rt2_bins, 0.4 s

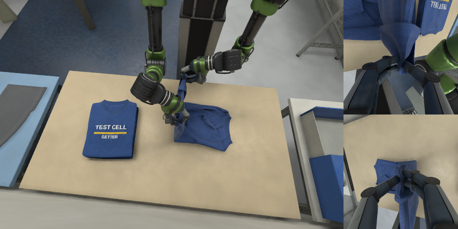R 520 -59 286, 19 30 -94, 6 -95 -29, 2, tips 0 -9 143, 12 10 145, -12 11 145. L 287 -53 287, -5 -50 -87, 3 -87 49, 1, tips 0 9 143, 12 -9 145, -12 -9 145. Base. Camera 770 -64 942, -39 -4 -92, -13 99 1

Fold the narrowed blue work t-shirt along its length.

0 131 148 107 113 128 126 255 128 128 128 128 128 128 128 128 128 130 149 107 136 135 130 255 128 128 128 128 128 128 128 128 128 128 128 128
